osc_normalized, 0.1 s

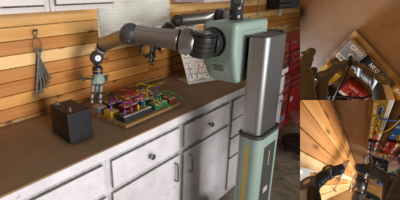R 709 7 292, 39 65 -65, -89 10 -44, 20, tips 0 -19 129, 23 102 129, 0 18 130, -23 103 129. L 674 375 100, -4 5 -100, 67 -74 -7, 5, tips 0 12 144, 23 -79 145, 0 -11 146, -23 -81 144. Base. Camera -688 1305 658, 67 -66 -33, -71 -71 -2

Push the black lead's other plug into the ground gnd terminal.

[0.000, 0.000, 0.000, 0.000, 0.000, 0.000, 0.68, 0.000, 0.000, 0.000, 0.000, 0.000, 0.000, 0.000, 0.000, 0.000, 0.000, 0.000, 0.000, 0.001, -0.001, -0.013, 0.000, 0.000, 0.000, 1.00, 0.000, 0.000, 0.000, 0.000, 0.000, 0.000, 0.000, 0.000, 0.000, 0.000, 0.000, 0.000, 0.000, 0.000, 0.000]
